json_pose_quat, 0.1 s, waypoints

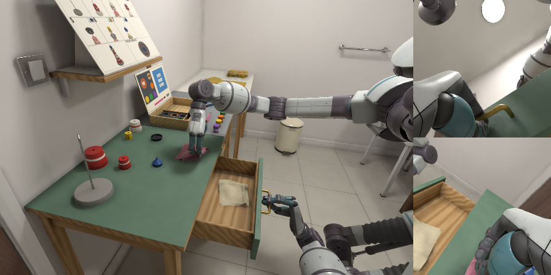R 814 -68 858, -1 -1 -100, -1 100 -1, 0, tips 22 51 150, 30 69 153, 6 70 153. L 507 10 719, 98 1 18, 18 -1 -98, 0, tips 20 -52 153, 26 -64 154, 6 -59 153. Base. Camera 611 691 1359, 19 -85 -49, -97 -24 3
{"right": {"position": [0.814, -0.068, 0.858], "rotation": [0.004, 0.005, -1.000, 0.007], "gripper": 0.000, "thumb": [0.022, 0.051, 0.150], "index": [0.030, 0.069, 0.153], "middle": [0.006, 0.070, 0.153]}, "left": {"position": [0.507, 0.010, 0.719], "rotation": [0.543, -0.458, 0.449, -0.543], "gripper": 0.000, "thumb": [0.020, -0.052, 0.153], "index": [0.026, -0.064, 0.154], "middle": [0.006, -0.059, 0.153]}, "base": [0.000, 0.000, 0.000]}

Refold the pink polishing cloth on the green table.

{"right": {"position": [0.814, -0.059, 0.887], "rotation": [0.004, 0.001, -1.000, 0.001], "thumb": [0.023, 0.053, 0.150], "index": [0.030, 0.066, 0.152]}, "left": {"position": [0.506, 0.010, 0.719], "rotation": [0.540, -0.457, 0.451, -0.543], "thumb": [0.024, -0.077, 0.142], "index": [0.028, -0.046, 0.147], "middle": [0.006, -0.053, 0.149]}}
